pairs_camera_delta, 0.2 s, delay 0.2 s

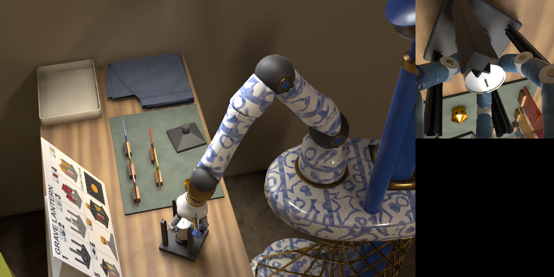R -70 248 1792, -25 57 78, -89 -44 4, 39, tips 0 -29 146, 22 13 146, -25 14 146. Base. Camera 2384, -1 -69 -73

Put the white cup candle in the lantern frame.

position x=+1 y=+16 z=+17 rotation rx=-0.1 ry=-0.2 rz=+0.1 grip=-15 thumb thumb_x=+0 thumb_y=+13 thumb_z=-5 index index_x=-16 index_y=-8 index_z=-7 middle middle_x=+18 middle_y=-10 middle_z=-8 | base forward=+0 left=+0 turn_left=+0.0
